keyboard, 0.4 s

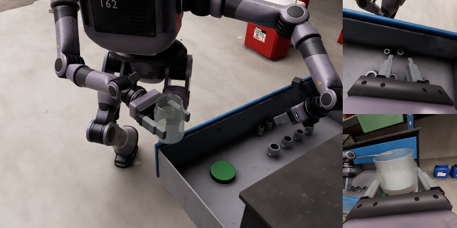R 6 531 604, 73 8 -68, -68 0 -73, 81. L 365 654 774, -34 77 54, 84 0 54, 38. Camera 742, 0 64 77, 100 0 0

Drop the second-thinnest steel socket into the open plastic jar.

R> x9 L> a14 f38 w27
